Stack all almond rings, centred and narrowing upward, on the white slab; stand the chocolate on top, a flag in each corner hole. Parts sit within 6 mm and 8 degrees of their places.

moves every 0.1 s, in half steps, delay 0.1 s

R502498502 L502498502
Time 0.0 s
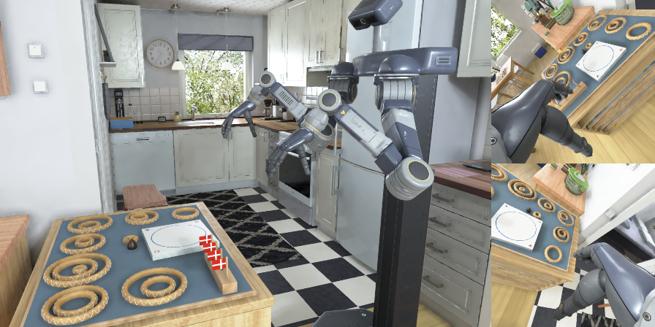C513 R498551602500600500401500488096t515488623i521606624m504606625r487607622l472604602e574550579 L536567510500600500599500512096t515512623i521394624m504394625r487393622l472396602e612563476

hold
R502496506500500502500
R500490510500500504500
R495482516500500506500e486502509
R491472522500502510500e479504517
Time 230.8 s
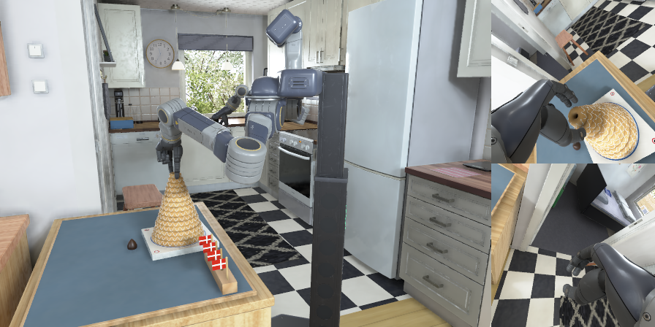C513 R472563697499600500400499508023t515528624i524566625m506565625r490540566l478539560e570540699 L446572534500600500533500406049t515485625i524421626m506421625r490459562l478460556e504545457

Lr500500502
Lr500500502
Lr500500502l501500501
L502498498r500501501
L502486498r500501501l500501501
L496474498500502502500l500501501
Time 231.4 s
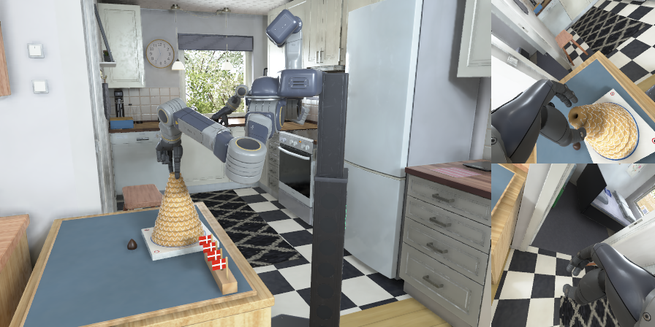C513 R472563697499600500400499508023t515528624i524566625m506565625r490540566l478539560e570540699 L446572534500600500533500406049t515485625i524421626m506421625r490459565l479460559e504545457

L472472489500508502500
L447482478500512500500e458480506
L435516473500514500500e460498510
L435554473500514500500t500497500i500503500m500503500e465522517
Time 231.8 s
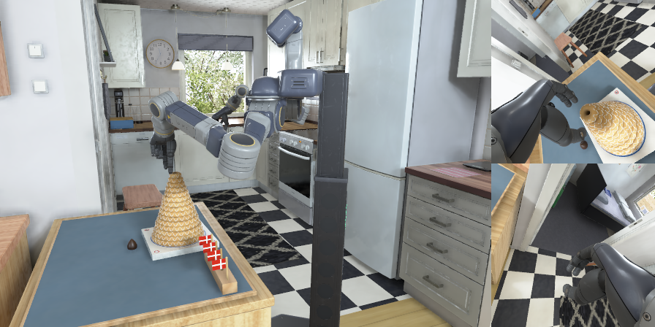C513 R472563697499600500400499508023t515528624i524566625m506565625r490540566l478539560e570540699 L440567531500600500528500404049t515485625i524421626m506421625r490460566l479461560e499542457

L443580476500512500500t500495500m500502500l500500499e475536519
L453592478500510502500t500497500m500502500l501500500e481538519
L459596482500510502500t500496499i500503499m500502499
L459594482500510502500t499500500i500501500m500501500
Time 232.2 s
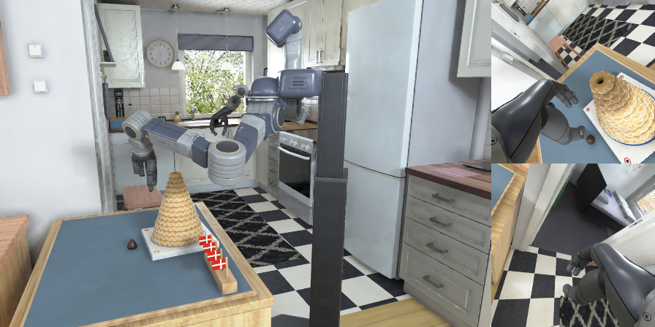C513 R472563697499600500400499508023t515528624i524566625m506565625r490540566l478539560e570540699 L426583526500600500519500402043t515482625i524424626m506423625r490460566l479461559e493548461

L457594482500508500500
L459594482500508500500t500502500i500499500e471528529
L463588485500508502500e471522527
L466578487500508502500e471520529
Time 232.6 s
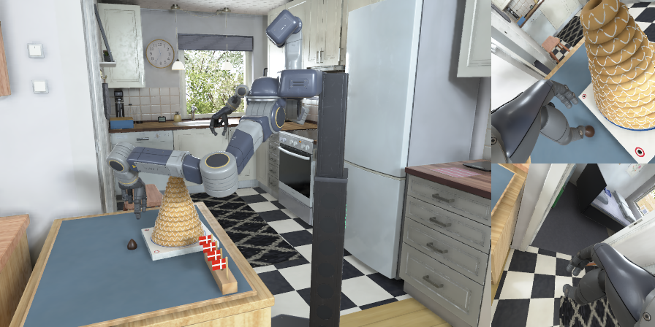C513 R472563697499600500400499508023t515528624i524566625m506565625r490540566l478539560e571540699 L417605522501600501512501401042t515482624i524425625m506424625r490460566l479461560e487557468

L476556489498506502500
L486532493
L494512496
hold
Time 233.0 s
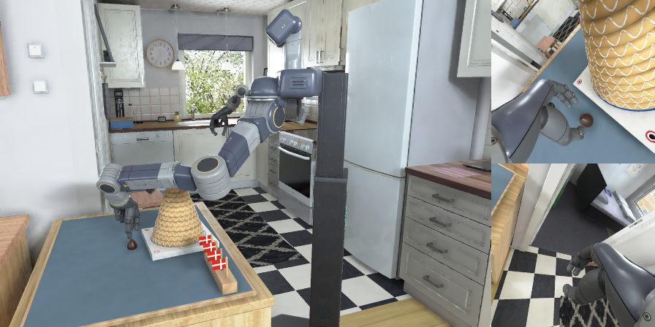C513 R472563697499600500400499508023t515528624i524566625m506565625r490540566l478539560e571540699 L411618520500600500508500400043t515482624i524425625m506424625r490460566l479461560e482560473

L502498500
hold
L502500500
L502508500500502500500
L502518500
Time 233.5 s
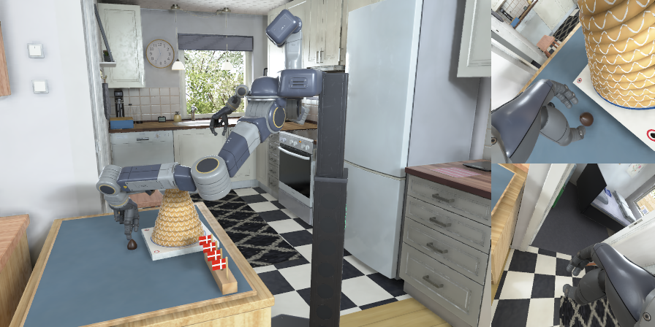C513 R472563697499600500400499508023t515528624i524566625m506565625r490540566l478539560e571540699 L410619520499600500508500400043t515482624i524425625m506424625r490460566l479461560e482560473

L502524500
L502524500
L502524500
L502524498
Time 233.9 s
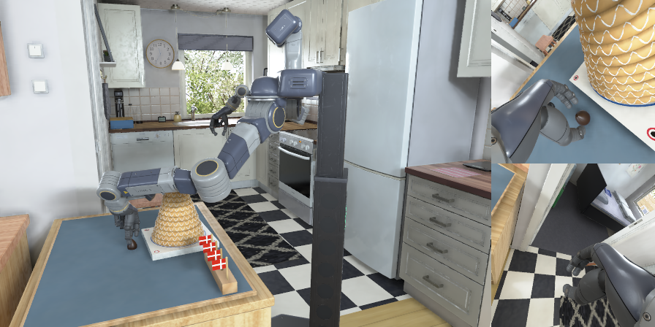C513 R472563697499600500400499508023t515528624i524566625m506565625r490540566l478539560e571540699 L410623520500600500507500400043t515482624i524425625m506424625r490460566l479461560e482563474

L502522498
L502518500500500500500
L502510500
hold
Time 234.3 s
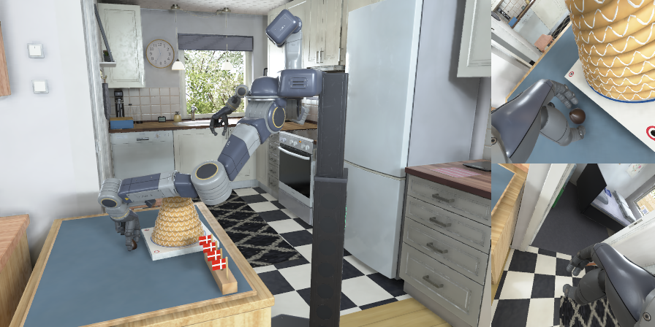C513 R472563697499600500400499508023t515528624i524566625m506565625r490540566l478539560e571540699 L410629520500600500507500400043t515482624i524425625m506424625r490460566l479461560e482565476

hold
Lt500495500i500504500m500505500
hold
Li500504500m500505500
Lt500496500i500504500m500505500
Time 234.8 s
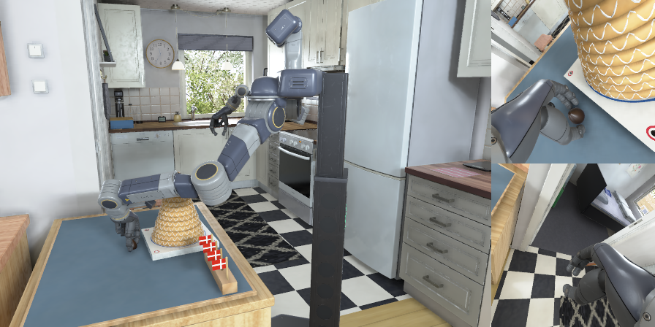C513 R472563697499600500400499508023t515528624i524566625m506565625r490540566l478539560e571540699 L410629520500600500507500400036t515479624i524428625m506428625r490460566l479461560e482565476

Li500504500m500505500
Lt500496500i500504500m500505500
Lt500496500i500504500m500505500
Lt500501500i500504500m500500499
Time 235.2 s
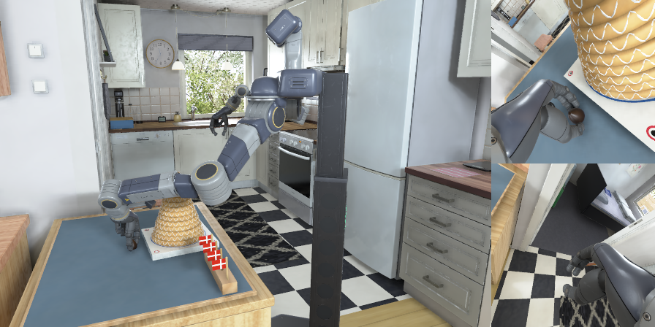C513 R472563697499600500400499508023t515528624i524566625m506565625r490540566l478539560e571540699 L410629520500600500507500400028t515476624i524432625m506433626r490460566l479461560e482565476

Li500504500m500499499
Lt500494499i499501500m500503499
Lt501488498i499501499m500506499r500500497l500500498
Lt501490498m500505499l500500497
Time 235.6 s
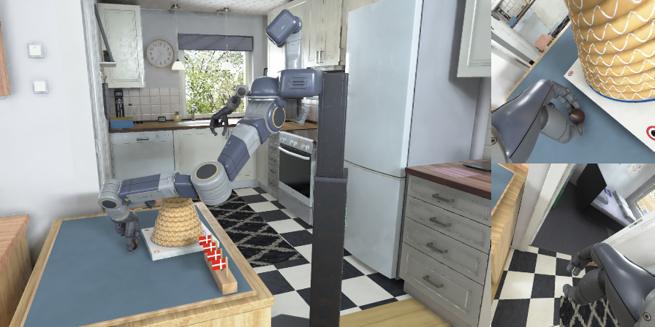C513 R472563697499600500400499508023t515528624i524566625m506565625r490540566l478539560e571540699 L410629520500600500507500400027t515477624i524435625m506434625r490460566l479461560e482565476

L502492498t500491498i500503499r500500497
L502482500t500491498m500505498r500500497l501500497e496488492
L506462502m500506498r500500497
L514438505t500491498i499504499r500500497l501499498
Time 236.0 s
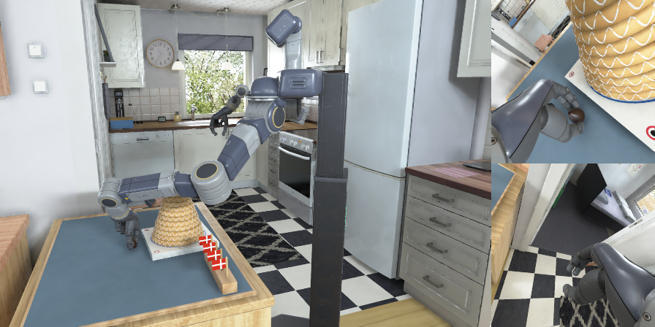C513 R472563697499600500400499508023t515528624i524566625m506565625r490540566l478539560e571540699 L410627520500600500507500400025t516474624i524434625m506434625r490460562l479461556e482564475

L524418507r500500497l500500498
L534410511t500490498l500500498e517470471
L538406513t500489498r500499497l500500498e517464471
L540406514t500488497i500505499m500507498e515466475
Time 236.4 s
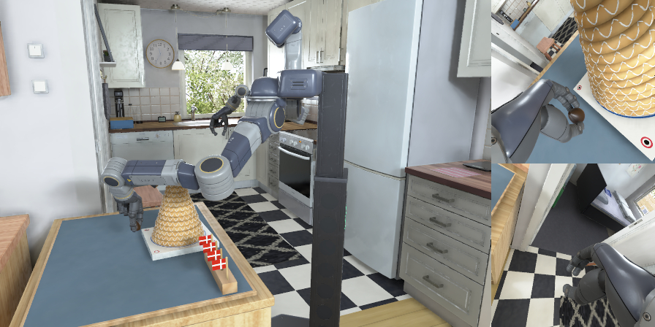C513 R472563697499600500400499508023t515528624i524566625m506565625r490540566l478539560e571540699 L415611522499600500507500400025t516474624i523434625m506434625r491460559l479461553e485559469

L538406513t500487497m500508497l500499499e513466478
L538406513502500498500r499499499e509464480
L540406514i499505499l500499499e507462482
L541406516r499499499l500499499e505462484
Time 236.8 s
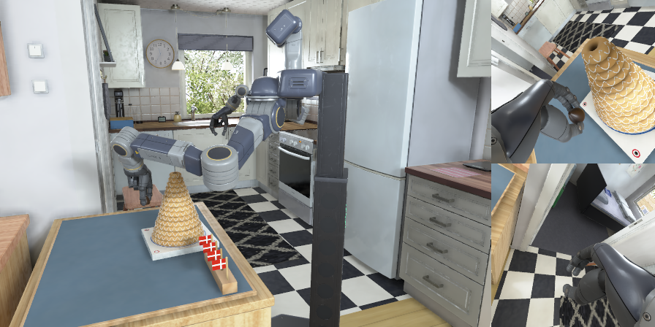C513 R472563697499600500400499508023t515528624i524566625m506565625r490540566l478539560e571540699 L423590525500600500507500400024t516474624i524434625m507434625r490459557l479460552e489551464

L543408516e505460486
L549412518e504460488
L557434522r500498499l500499500e512472488
L567468525e524492489
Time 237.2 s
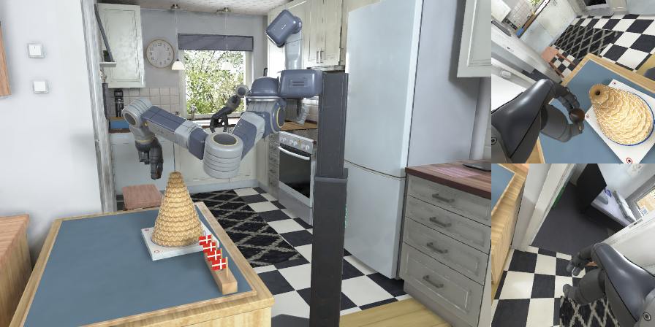C513 R472563697499600500400499508023t515528624i524566625m506565625r490540566l478539560e570540699 L431572528500600500507500400024t516474624i524434625m507435625r490458556l478459551e491542460

L561492522e526504491
L543504516
L524506507
L510502502
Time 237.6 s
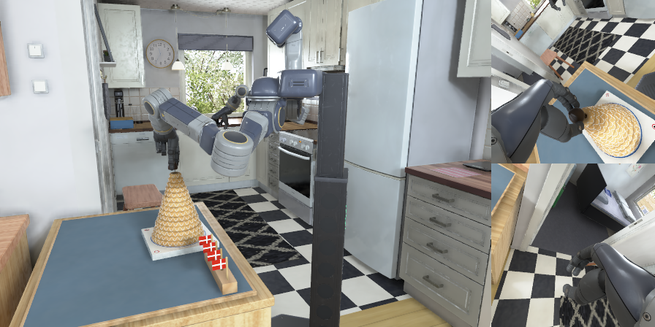C513 R472563697499600500400499508023t515528624i524566625m506565625r490540566l478539560e570540699 L445565533500600500507500400024t516474624i524434625m507435625r490457555l478458551e496542458

hold
hold
hold
L502504498
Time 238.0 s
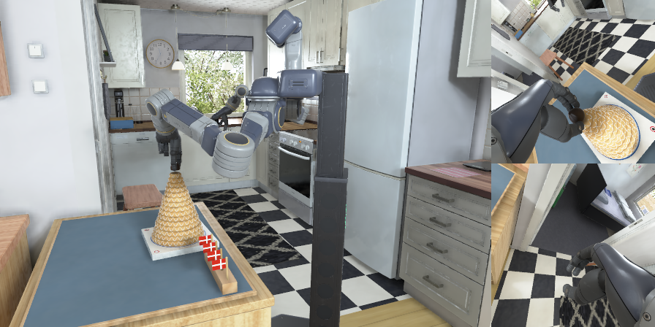C513 R472563697499600500400499508023t515528624i524566625m506565625r490540566l478539560e570540699 L446566534500600501507501400024t516474624i524434625m507435625r490457555l478458551e497542458

L500510496498500500500
L500510496
L502508498t500491498i499504499m499506498
Lt500497499i500501499m500502499
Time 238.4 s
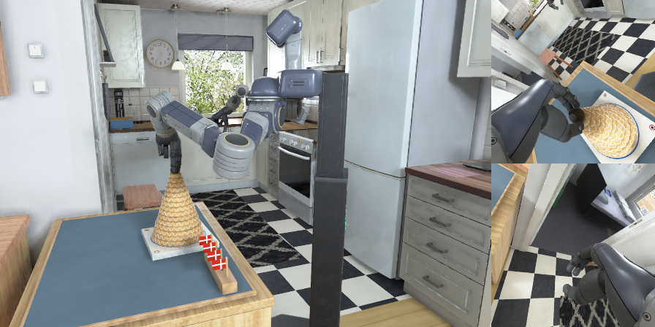C513 R472563697499600500400499508023t515528624i524566625m506565625r490540566l478539560e570540699 L446568533500600500507500400025t516474624i524434625m507435625r490457555l478458551e497543458

Lt500501500i500499500m500499500
L502500500t500502500i500498500m501498500
Lt500503500i500496500m500497500
Lt500504500i500495500m500496500
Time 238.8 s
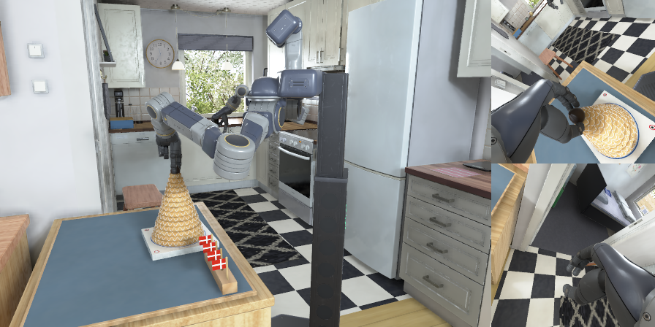C513 R472563697499600500400499508023t515528624i524566625m506565625r490540566l478539560e570540699 L446568533500600500507500400029t516476624i524433625m507433625r490457555l478458551e497543458

Lt500505500i500494500m500493500r500502504l501502503
Lt500503500l500501503
Li500497500r500502507l501502505
Lr500500504l500501503
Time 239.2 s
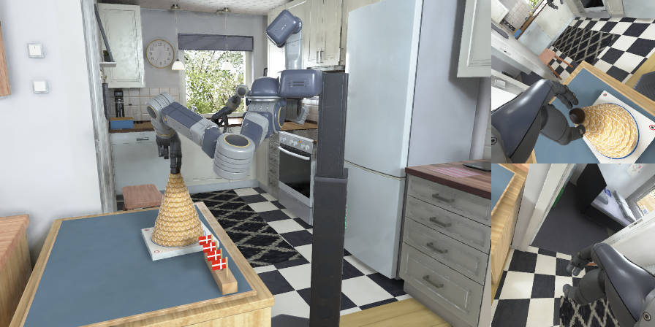C513 R472563697499600500400499508023t515528624i524566625m506565625r490540566l478539560e570540699 L446568533500600500507500400039t515481624i524427625m507426625r490458559l478459553e497543458

Lr500500502
Lr500500502l500500502
hold
Lr500500502
Lr500500502l501500502
L502498498
L502490498r500501501
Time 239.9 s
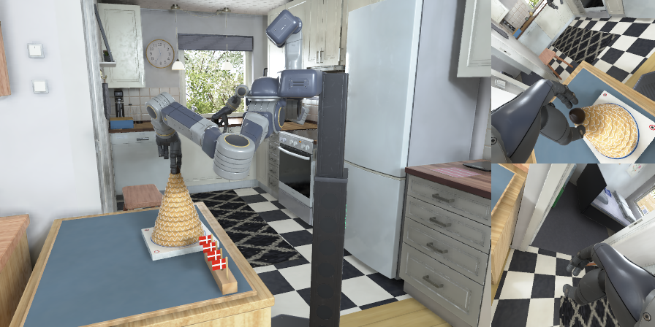C513 R472563697499600500400499508023t515528624i524566625m506565625r490540566l478539560e570540699 L446568533500600500507500400041t515481624i524425625m507425625r490459565l478460558e497543458

L502480500500500502500r500501501
L502464500
L502448500e486468497
L502440500e488462496
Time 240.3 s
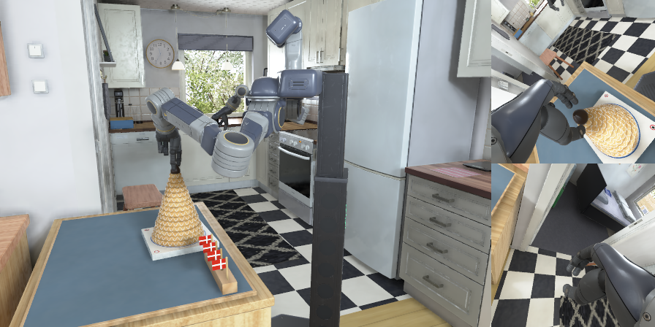C513 R472563697499600500400499508023t515528624i524566625m506565625r490540566l478539560e570540699 L446564533499600500507500400041t515481624i524425625m507425625r490460566l479460559e496541458

L502442500e486464499
L502458498e490478500
L502476498e494488500
L502488498e500492498
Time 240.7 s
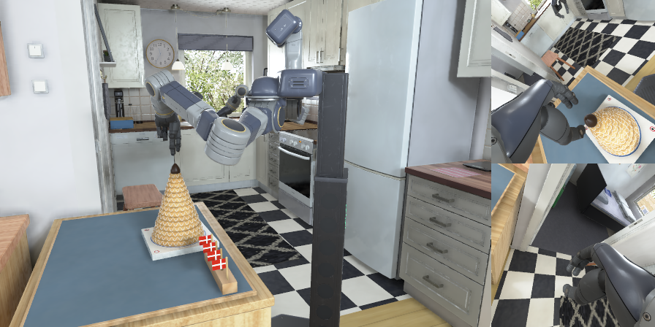C513 R472563697499600500400499508023t515528624i524566625m506565625r490540566l478539560e570540699 L446553534499600500507500400041t515481624i524425625m507425625r490460566l479460559e493534458

hold
hold
hold
B500500501
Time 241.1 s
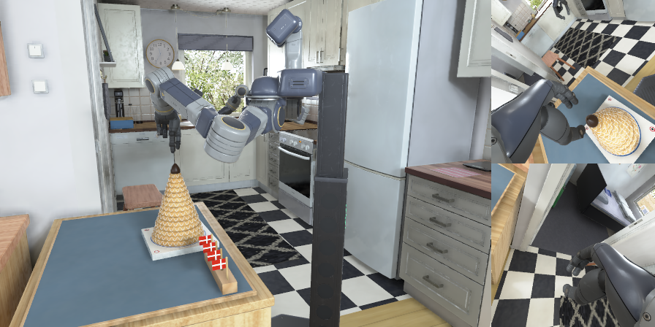C513 R472563697499600500400499508023t515528624i524566625m506565625r490540566l478539560e571540699 L446551533499600500507500400041t515481624i524425625m507425625r490460566l479460559e493532458

B499501510
B498504525
B496507542
L502500494502500500500 B494508555
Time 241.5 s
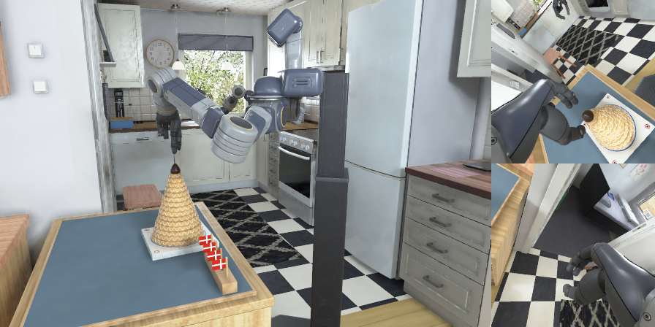C513 R466563692499600500400499503023t515528624i524566625m506565625r490540566l478539560e566540699 L448551527500600499512499401041t515481624i524425625m507425625r490460566l479460559e498532455

B494509561
B494509562
B495509556
B495507546
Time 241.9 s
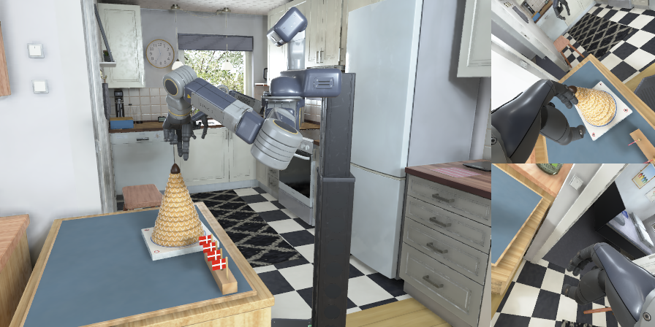C513 R447563668499600500401499484023t515528624i524566625m506565625r490540566l478539560e545540695 L461551503500600500531500405041t515481624i524425625m507425625r490460566l479460559e521533442

B497504531
B499502514
B500502510
B499504523
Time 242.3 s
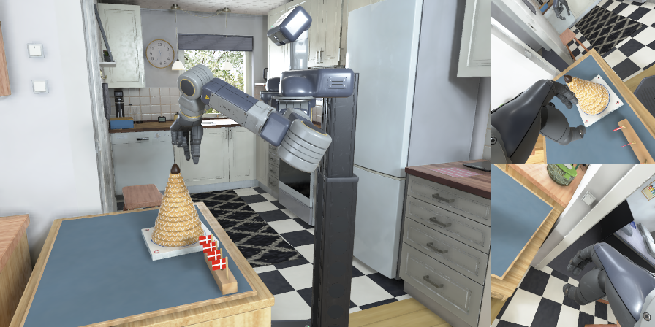C513 R440563657499600500403499476023t515528624i524566625m506565625r490540566l478539560e533540691 L467551494499600500538501408041t515481624i524425625m507425625r490460566l479460559e535533437

B498507541
B497509554
B497511561
B497511562
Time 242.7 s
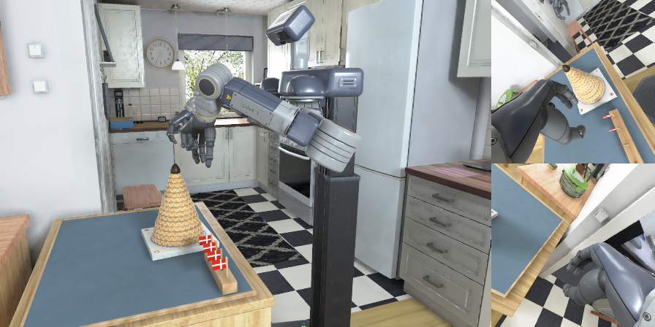C513 R431563642500600499406499466023t515528624i524566625m506565625r490540566l478539560e520540684 L476551482500600500548500412041t515481624i524425625m507425625r490460566l479460559e551533433

B497510557
B498508546
B499505531
B499502514
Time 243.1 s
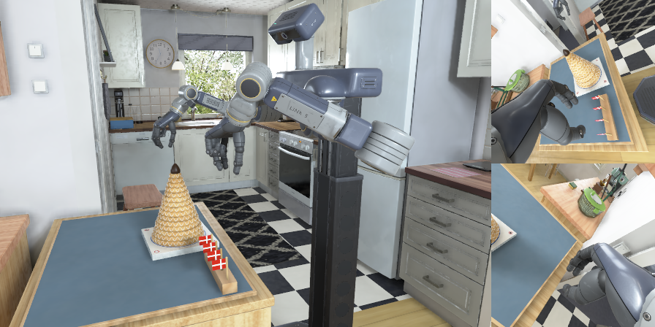C513 R422563613499600500414499450023t515528624i524566625m506565625r490540566l478539560e501540672 L494551464499600500563501422041t515481624i524425625m507425625r490460566l479460559e575533429

hold
hold
hold
hold
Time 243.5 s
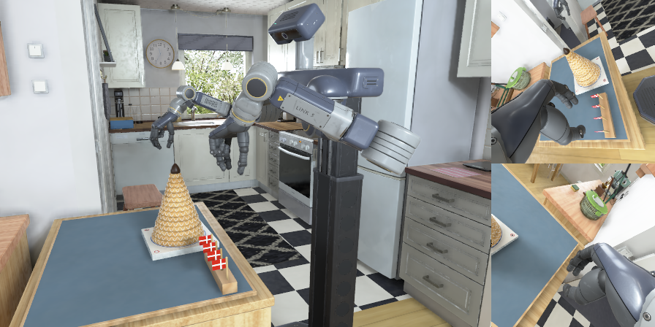C513 R421563610500600500415499448023t515528624i524566625m506565625r490540566l478539560e499540670 L496551463499600500564500424041t515481624i524425625m507425625r490460566l479460559e579533429

hold
hold
hold
hold
L498510508500502500500t500496500i500503500m499504500
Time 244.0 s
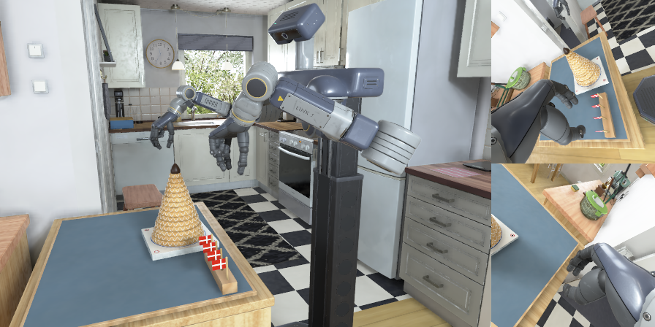C513 R421563610499600500415499448023t515528624i524566625m506565625r490540566l478539560e499540670 L496551463500600500564500424041t515481624i524425625m507425625r490460566l479460559e579533429

L489524516500506500500t500488500i500511500m499512500
L479544529500510500500i500511500m500511500
L470562541500514500500t500496499i499502500m500502499r500500499e462528497
L466576551500516500500t500499500i500502500m500502500r500499500e460530496
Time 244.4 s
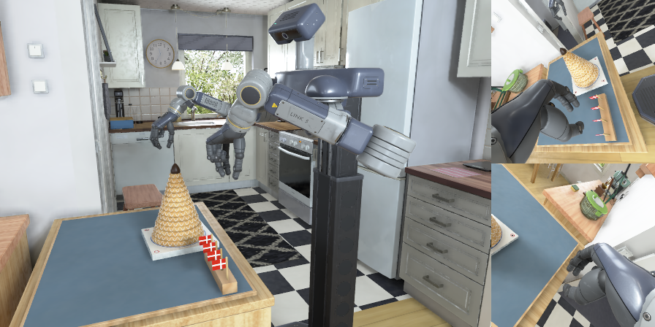C513 R421563610499600500415499448023t515528624i524566625m506565625r490540566l478539560e499540670 L493556466500600500561500421022t515472625i524434625m506435626r490460566l479460559e575536429

L464582553500518500500t500499500m500502500
L464584553500518502500t500493499i500505499m500506499r500500498l500500498
L464586553500518502500t500498500i500502500m500501500r500501500l500501500
L464586551500518502500t500497500i500502500m500502500e446540510
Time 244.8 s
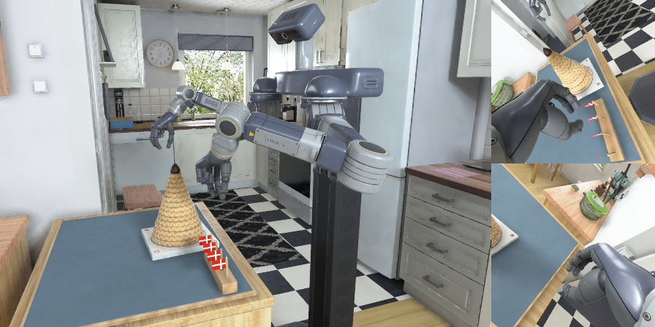C513 R421563610499600500415499448023t515528624i524566625m506565625r490540566l478539560e499540670 L485575478500600500550500413017t515469624i524436625m506438625r490459566l479460559e565544429

L466586551500516500500t500502501i500500501m500499501r500500501e448532510
L468582547500514500500m500499500e449532514
L472572541500514502500
L481550529500510502500
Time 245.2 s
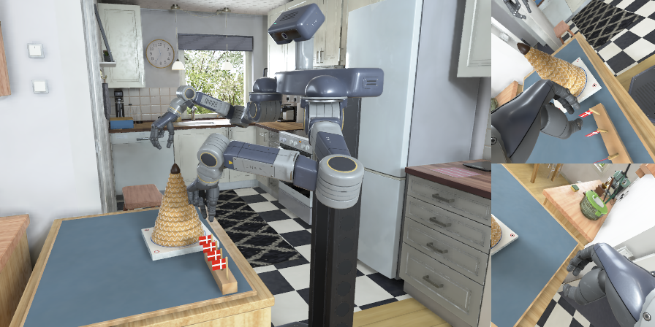C513 R421563610499600500415499448023t515528624i524566625m506565625r490540566l478539560e499540670 L478592488501600500540500408015t515468624i524437626m506438625r490460566l479461559e553552432

L489530518500506502500
L496514508
hold
hold
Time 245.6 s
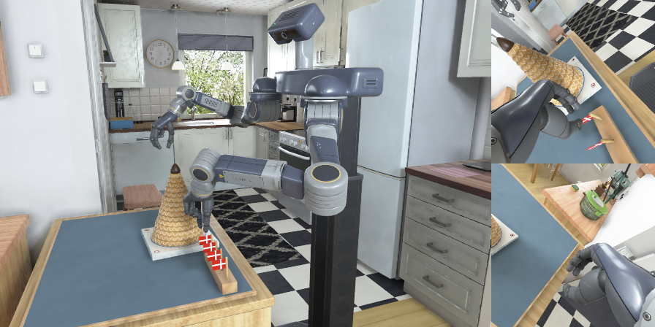C513 R421563610500600500415499448023t515528624i524566625m506565625r490540566l478539560e499540670 L473602493500600500533500406016t515469625i524437626m506437625r490460566l479461559e548556434

hold
hold
L504506498
L506516498
L506522498
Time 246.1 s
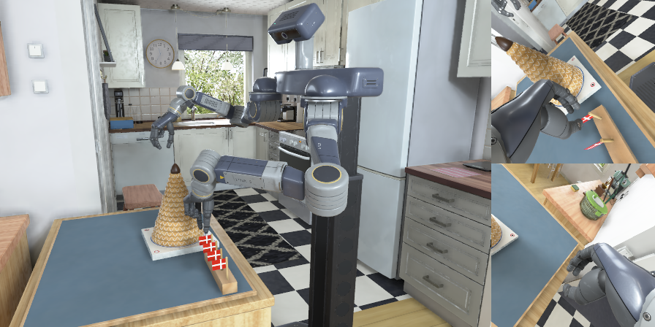C513 R421563610499600500415499448023t515528624i524566625m506565625r490540566l478539560e499540670 L473603493500600500533500406016t515469625i524437626m506437625r490460566l479461559e548557434

L504522500
L502522500
L502522500
L502520498e498504502
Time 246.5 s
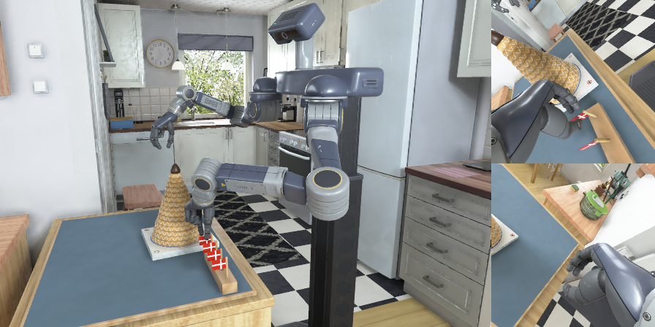C513 R421563610499600500415499448023t515528624i524566625m506565625r490540566l478539560e499540670 L474609493500600500533500406016t515469625i524437626m506437625r490460566l479461559e549560435

L502516498
L502508500
L502502500500500500500
hold
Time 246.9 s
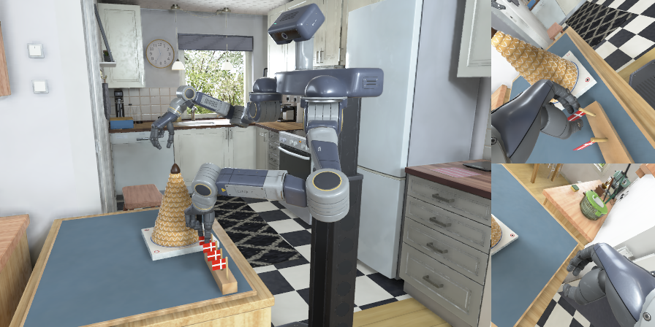C513 R421563610499600500415499448023t515528624i524566625m506565625r490540566l478539560e499540670 L474612493500600500533500406016t515469625i524437626m506437625r490460566l479461559e550561436

Lt500494500i500506500m500505500
hold
Lt500494500i500507500m500505500
Lt500494500i500507500m500505500
Lt500495499i500507499m500505500
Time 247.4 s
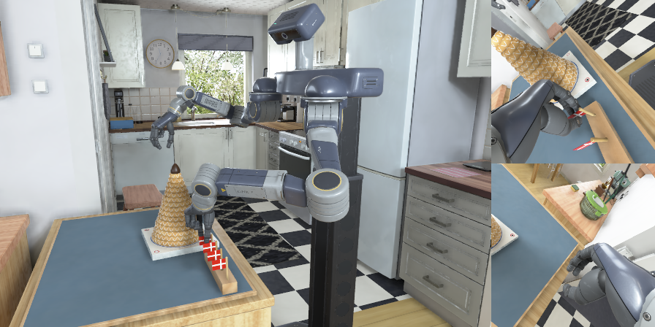C513 R421563610499600500415499448023t515528624i524566625m506565625r490540566l478539560e499540670 L474612493500600500533500406006t515463625i524443626m506442625r490460566l479461559e549561436

Lt499495500i500505499m500505500
L502492500t500496499i499504499m500501499
L502482500t501488496i498506498m500503498r500499498l500499499
L502466500t502481492i497510496m499507496r500500497l501500497
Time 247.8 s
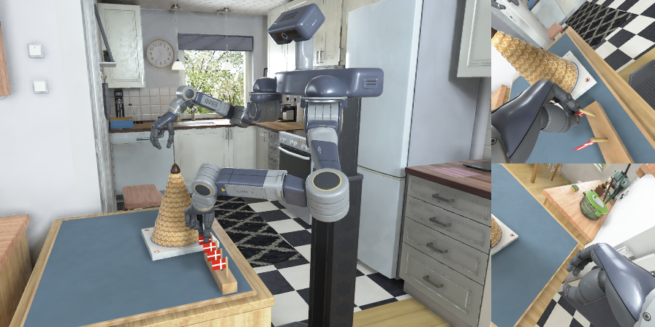C513 R421563610499600500415499448023t515528624i524566625m506565625r490540566l478539560e499540670 L474611493500600500533500406000t515460625i524448626m506446626r490460566l479461559e549560436

L500446500t503479491i497510495m499509495r500500497l501499497
L478446505i497511495m499510495r500500497e466470493
L441464512500498500500r500500497l501500498e434472501
L415482515500494500500i497511496r500500497l500500498e415482515
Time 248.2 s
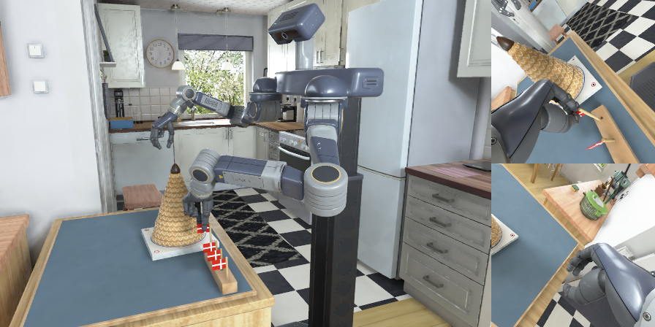C513 R421563610499600500415499448023t515528624i524566625m506565625r490540566l478539560e499540670 L472601493500600500533500406000t515458624i524449626m506446625r490460562l479460556e546556434

L405494518500494500500r500500497l500500498e413488525
L405502518500494500500e415490533
L405504518500494502500r500499497l500499498e416490539
L411506517500494502500e424490541
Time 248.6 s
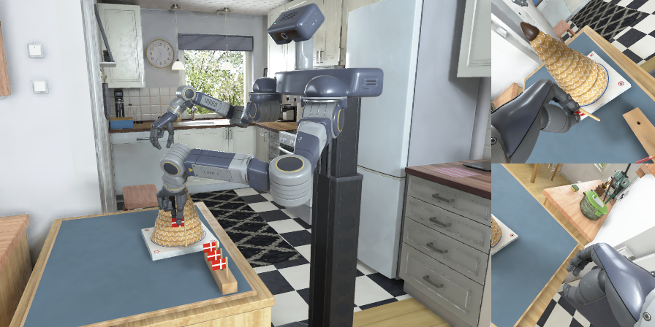C513 R420563610500600500415499448023t515528624i524566625m506565625r490540566l478539560e499540670 L451600497501600500537500407000t515458624i524449626m506446625r490460559l479460554e527552439

L421508515500496502500e432492543
L438508512500496502500r499499499l500499499e448494538
L460506506e467496527
L480504501
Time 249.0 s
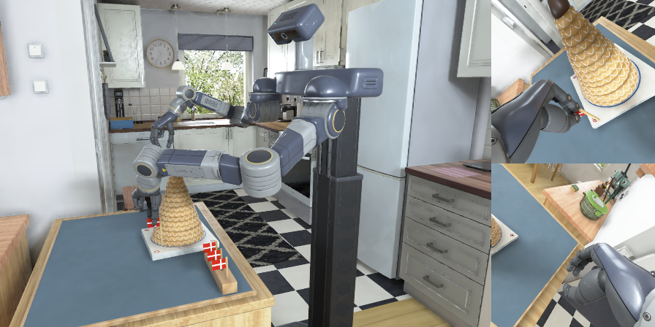C513 R421563610499600500415499448023t515528624i524566625m506565625r490540566l478539560e499540670 L435601501501600500540500408000t515458624i524449626m506446625r491459557l479459552e512550448

Lr500499499l500499499
L502498498
hold
hold
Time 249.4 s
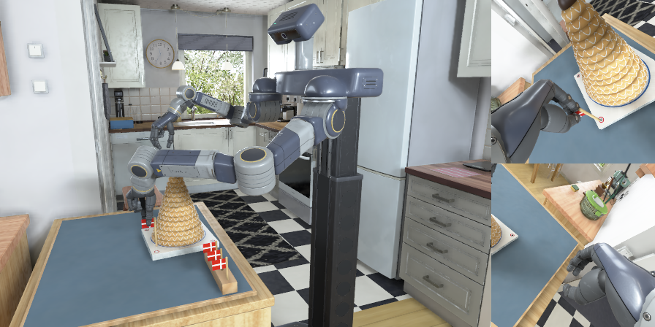C513 R421563610499600500415499448023t515528624i524566625m506565625r490540566l478539560e499540670 L430602502500600500541500409000t515458624i524449626m506446625r490458556l478458551e510550450

L502506502
L500514506
L500518506
L500518504
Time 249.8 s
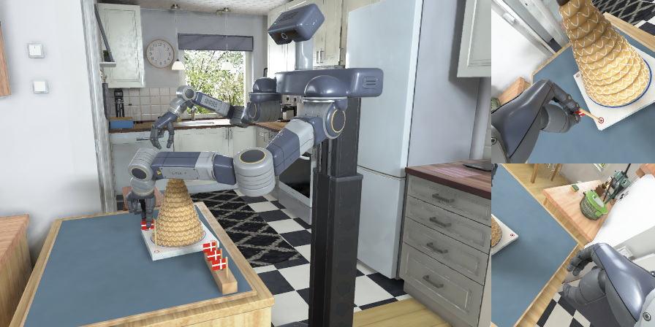C513 R421563610499600500415499448023t515528624i524566625m506565625r490540566l478539560e499540670 L430603502500600500541500409000t515458624i524449626m506446625r490458556l478458551e510551451

L500516502
L502512500
L504510500
L504510500
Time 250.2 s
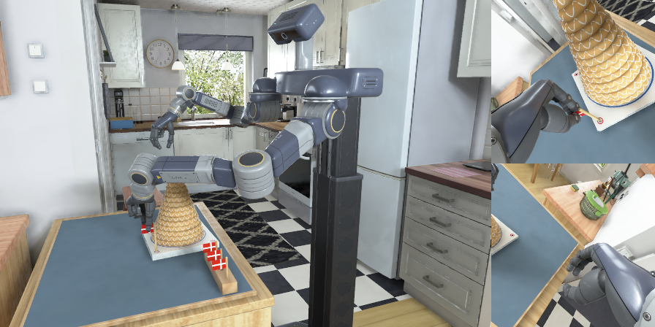C513 R421563610499600499415499448023t515528624i524566625m506565625r490540566l478539560e499540670 L429607503500600500541500409000t515458624i524449626m506446625r490458556l478458551e509553452

hold
hold
L504498498
L502488500
